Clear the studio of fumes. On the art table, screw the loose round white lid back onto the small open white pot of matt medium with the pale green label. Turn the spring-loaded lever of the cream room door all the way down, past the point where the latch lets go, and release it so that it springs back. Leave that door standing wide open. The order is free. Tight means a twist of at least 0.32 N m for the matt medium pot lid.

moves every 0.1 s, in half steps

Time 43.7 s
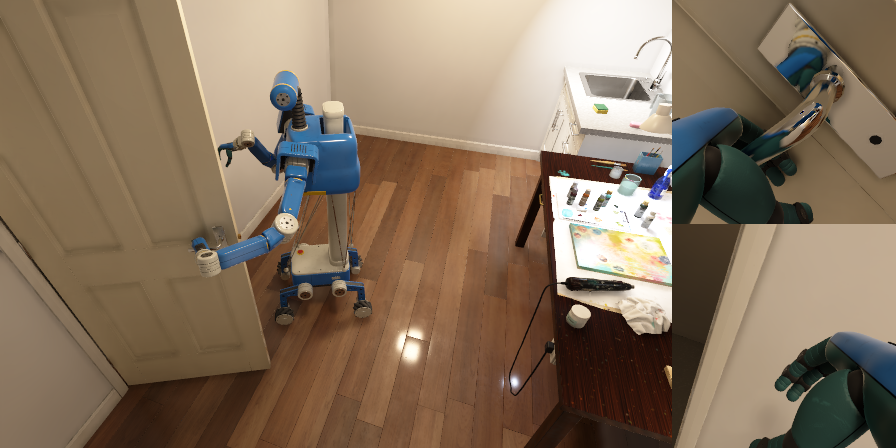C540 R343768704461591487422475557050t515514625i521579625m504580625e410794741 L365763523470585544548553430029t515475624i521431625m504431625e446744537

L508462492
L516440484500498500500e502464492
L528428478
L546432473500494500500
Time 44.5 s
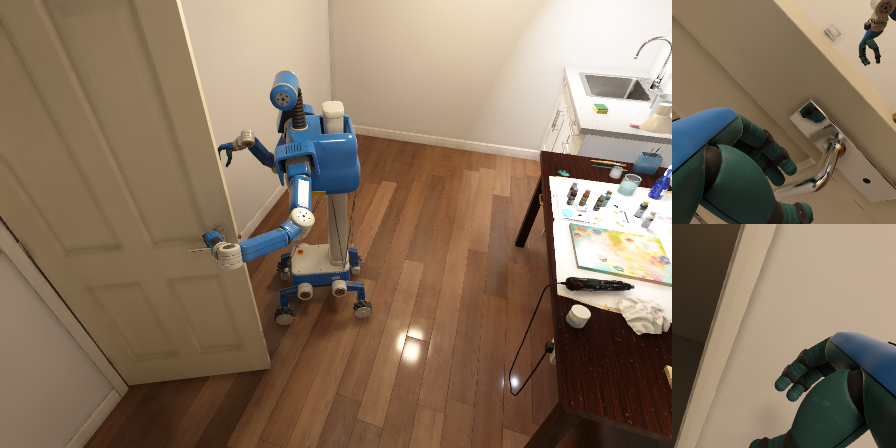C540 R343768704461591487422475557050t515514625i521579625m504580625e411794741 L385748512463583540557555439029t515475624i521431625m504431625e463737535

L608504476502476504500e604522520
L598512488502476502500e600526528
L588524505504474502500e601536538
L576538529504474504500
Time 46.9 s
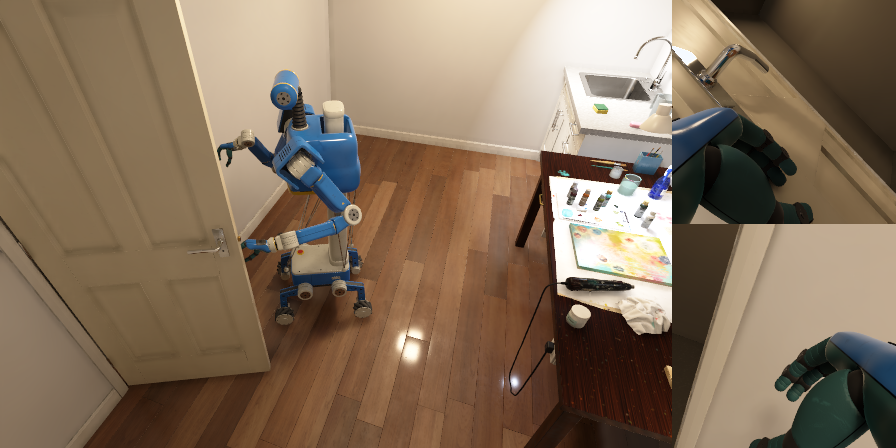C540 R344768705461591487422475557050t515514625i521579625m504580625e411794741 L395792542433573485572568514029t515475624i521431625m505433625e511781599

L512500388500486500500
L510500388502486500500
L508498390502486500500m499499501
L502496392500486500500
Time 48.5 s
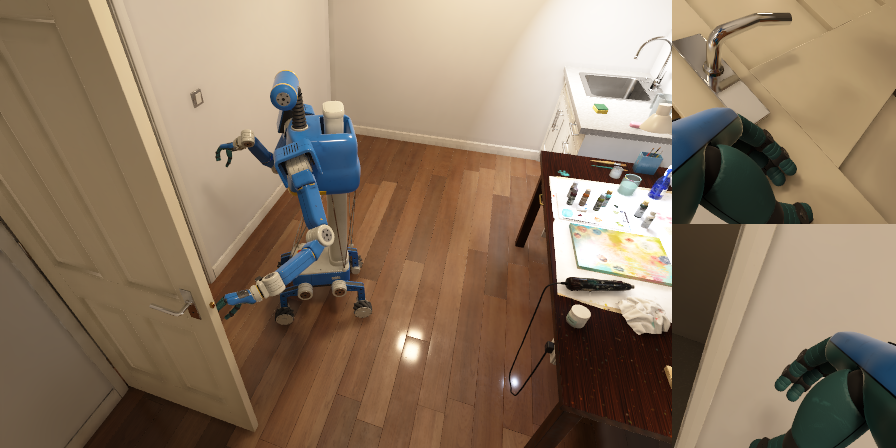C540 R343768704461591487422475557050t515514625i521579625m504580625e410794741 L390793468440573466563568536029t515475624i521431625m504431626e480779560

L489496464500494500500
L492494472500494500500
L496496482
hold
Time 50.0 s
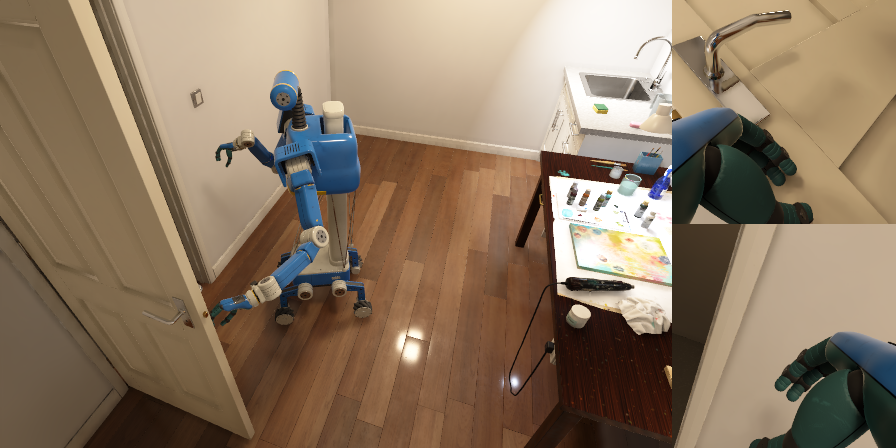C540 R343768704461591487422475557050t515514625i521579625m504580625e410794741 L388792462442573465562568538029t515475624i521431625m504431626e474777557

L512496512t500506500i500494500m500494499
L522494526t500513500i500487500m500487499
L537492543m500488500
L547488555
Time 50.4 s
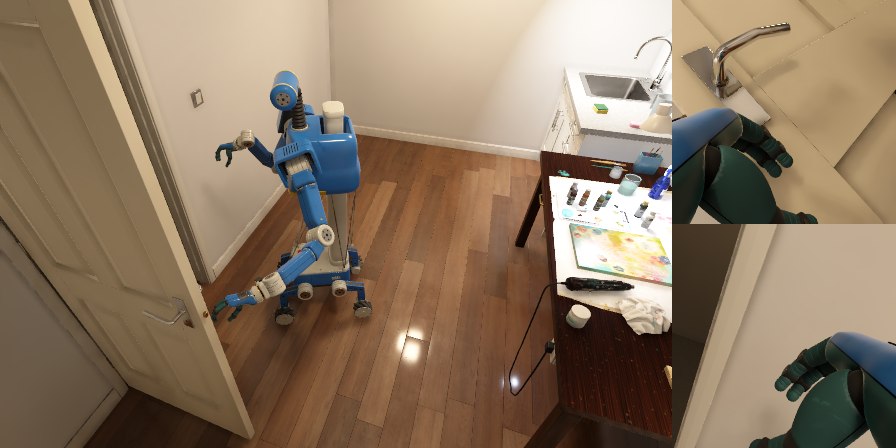C540 R343768704461591487422475557050t515514625i521579625m504580625e410794741 L393792468442573465562568538052t515486624i521420625m504419625e480778560

L555490565e579502543
L557490569
L557490569
L553490563
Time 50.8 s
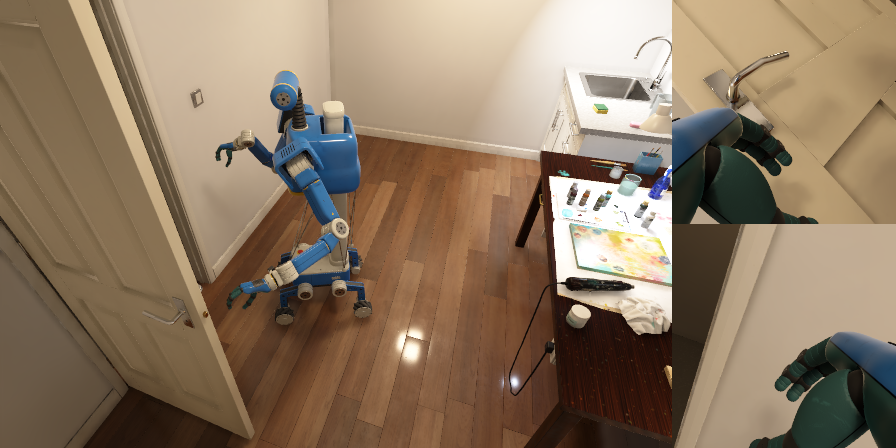C540 R344768704461591487422475557050t515514625i521579625m504580625e410794741 L404790481442573464562568538055t515488624i521419625m504418626e496778570

L541492551
L527494534
L514494516
hold
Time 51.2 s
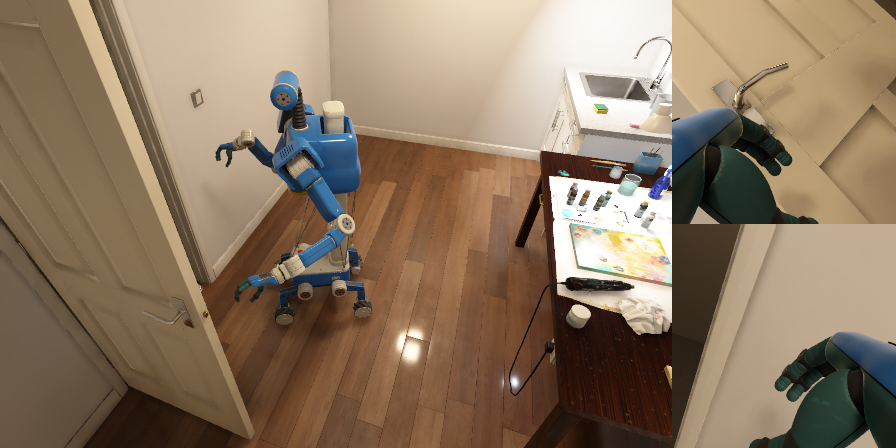C540 R343768704461591487422475557050t515514625i521579625m504580625e410794741 L409790487442573464562568538055t515488624i521419625m504418626e503778576

hold
L500498502
hold
hold
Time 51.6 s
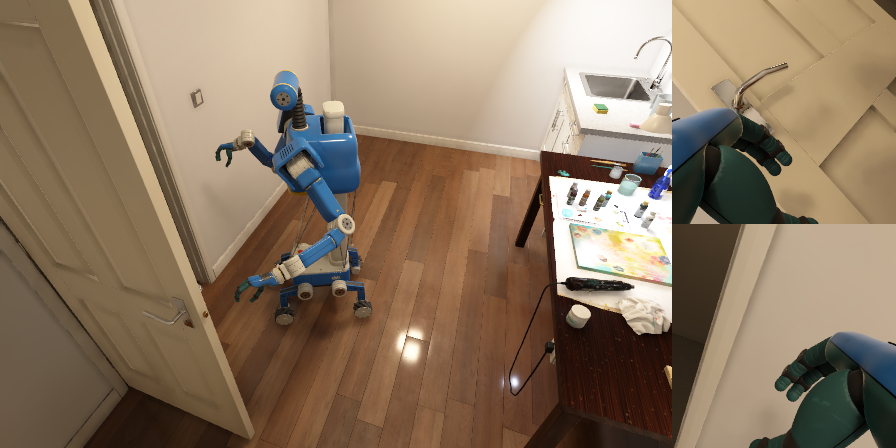C540 R343768704461591487422475557050t515514625i521579625m504580625e410794741 L409790487442573465562568538055t515488624i521419625m504418626e502778576

hold
hold
hold
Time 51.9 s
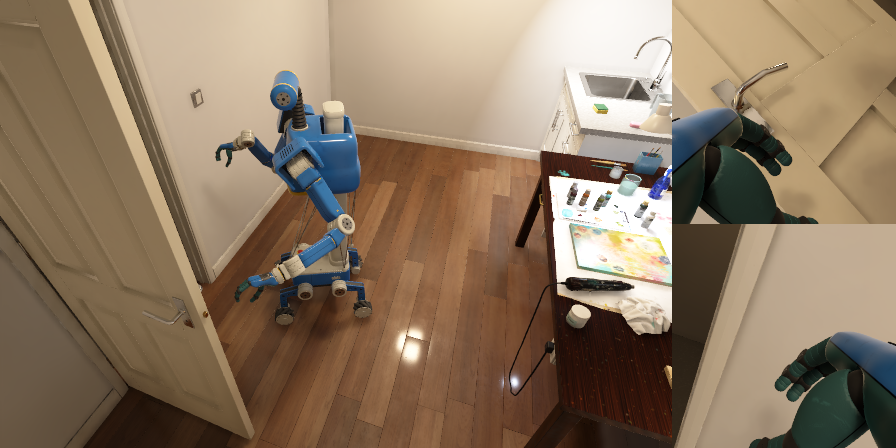C540 R343768704461591487422475557050t515514625i521579625m504580625e410794741 L409790487442573465562568538055t515488624i521419625m504418626e502778576

hold
hold
hold
hold
hold
L502496502
done
